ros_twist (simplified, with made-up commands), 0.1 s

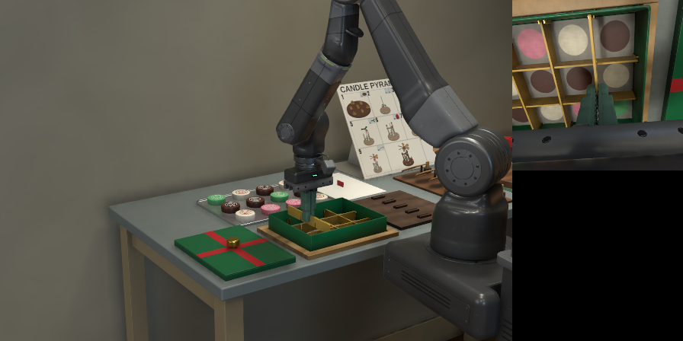R 454 143 58, 0 -1 -100, -12 99 -1, 2. Base. Camera -1036 982 685, 87 -41 -29, -43 -90 -1

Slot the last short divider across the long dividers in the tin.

twist: {linear: {x: 0.001, y: -0.001, z: -0.010}, angular: {x: 0.00, y: 0.00, z: 0.00}}
gripper: {position: 0.000}
cmd_vel: {linear: {x: 0.000, y: 0.000}, angular: {z: 0.00}}
